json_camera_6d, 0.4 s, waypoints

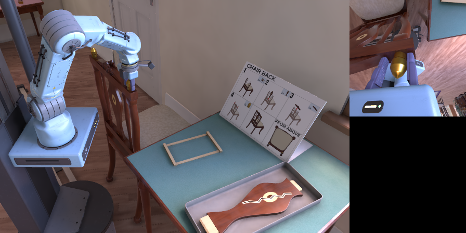R -182 -125 1228, 0 79 62, 60 49 -63, 44. Base. Camera 1645, 0 -78 -62
{"arm": {"position": [-0.182, -0.125, 1.228], "rotation": [0.797, -0.369, 0.477, 0.603, 0.492, -0.628], "gripper": 0.044}, "base": [0.000, 0.000, 0.000]}

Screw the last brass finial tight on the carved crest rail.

{"arm": {"position": [-0.185, -0.127, 1.228], "rotation": [0.804, -0.362, 0.471, 0.594, 0.496, -0.633], "gripper": 0.000}, "base": [0.000, 0.000, 0.000]}
